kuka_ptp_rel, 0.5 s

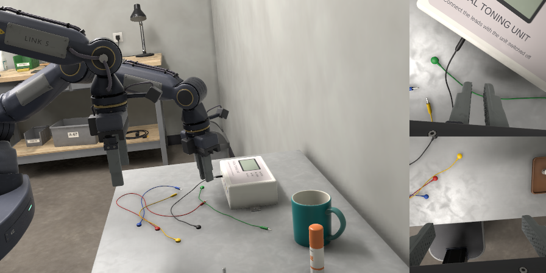R joints -19 23 -17 91 -15 69 8, 475 -227 194, 0 0 -100, 0 -100 0, 110. L joints -22 71 -8 42 -17 71 52, 654 22 65, 8 5 -100, 47 -88 0, 15. Torso joints 475. Camera 605 -1104 491, 5 96 -27, 99 -8 -10

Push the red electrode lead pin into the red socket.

L: PTP_REL {A1 -4.58, A2 1.89, A3 -3.26, A4 -0.95, A5 3.14, A6 2.20, A7 21.22}
